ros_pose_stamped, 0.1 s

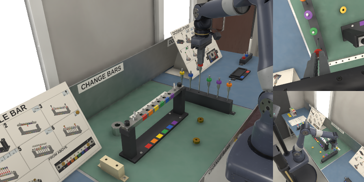R 457 -211 225, 0 -1 -100, 0 100 -1, 7. Base. Camera -71 863 712, 58 -67 -47, -77 -63 -6
pose: {position: {x: 0.4575, y: -0.2112, z: 0.2251}, orientation: {x: 0.000, y: 1.000, z: -0.003, w: 0.001}}
gripper: {position: 0.0068}
base: {forward: 0.0000, left: 0.0000, turn_left: 0.000}

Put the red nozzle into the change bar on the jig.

pose: {position: {x: 0.4583, y: -0.2016, z: 0.2854}, orientation: {x: 0.000, y: 1.000, z: -0.002, w: 0.000}}
gripper: {position: 0.0005}
